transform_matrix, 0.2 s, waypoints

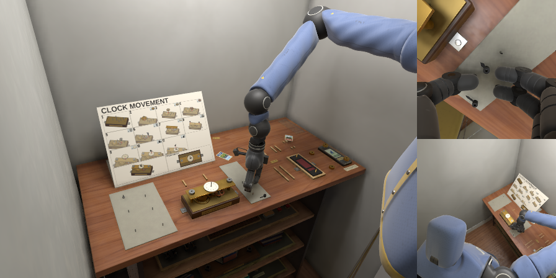R 568 -228 887, 0 0 -100, 16 -99 0, 21, tips 0 -23 158, 15 21 160, -15 21 160. Base. Camera 293 613 1630, 42 -74 -53, -86 -52 4
matrix: 0.988 0.155 -0.001 0.568 0.155 -0.988 0.002 -0.228 -0.001 -0.002 -1.000 0.887; gripper: 0.021; thumb: 0.000 -0.023 0.158; index: 0.015 0.021 0.160; middle: -0.015 0.021 0.160
base: 0.000 0.000 0.000

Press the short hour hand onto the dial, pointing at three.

matrix: 0.983 0.185 -0.003 0.568 0.185 -0.983 0.003 -0.228 -0.003 -0.003 -1.000 0.865; thumb: 0.000 -0.023 0.159
